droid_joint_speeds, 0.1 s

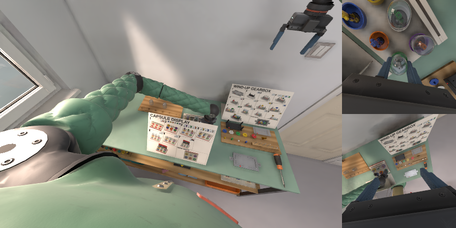R joints 105 44 -93 91 -80 97 -133, 851 -255 594, 0 0 -100, 0 -100 0, 110. L joints 68 23 -103 97 65 -72 123, 666 -37 54, 0 0 -100, 68 -73 0, 39. Torso joints 866. Base. Head 22 52. Camera 137 25 837, 56 23 -79, 37 -93 -1

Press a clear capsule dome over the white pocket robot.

[0.01, 0.00, 0.00, -0.01, 0.00, 0.01, 0.00, 0.00, -0.02, 0.00, 0.02, -0.01, 0.00, -0.02, -0.02, 0.54, -0.006, 0.000, 0.000, 0.00, 0.00, 0.00]
